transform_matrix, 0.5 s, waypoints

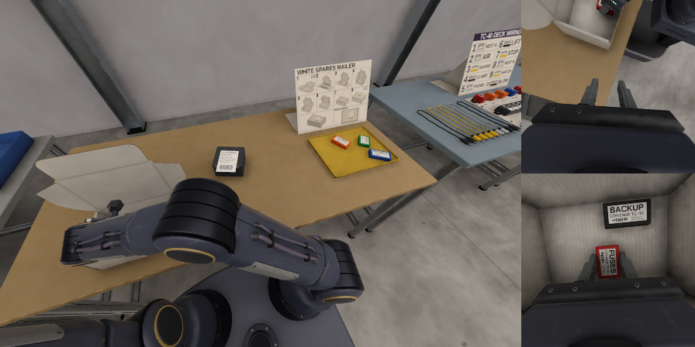R 337 281 22, 37 -1 -93, -2 -100 0, 41. L 254 516 196, 8 -33 -94, -97 -24 0, 36. Base. Head -18 52. Camera 43 -20 599, 58 -19 -79, -31 -95 0
right matrix: 0.928 -0.017 0.372 0.337 -0.015 -1.000 -0.009 0.281 0.372 0.003 -0.928 0.022; gripper: 0.041
left matrix: 0.227 -0.970 0.084 0.254 -0.912 -0.242 -0.332 0.516 0.342 -0.001 -0.940 0.196; gripper: 0.036
base: 0.000 0.000 0.000
head: -0.315 0.907

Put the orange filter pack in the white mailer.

right matrix: 0.928 -0.017 0.372 0.338 -0.015 -1.000 -0.008 0.281 0.372 0.002 -0.928 0.057; gripper: 0.056
left matrix: 0.228 -0.970 0.084 0.254 -0.912 -0.242 -0.330 0.516 0.341 -0.001 -0.940 0.196
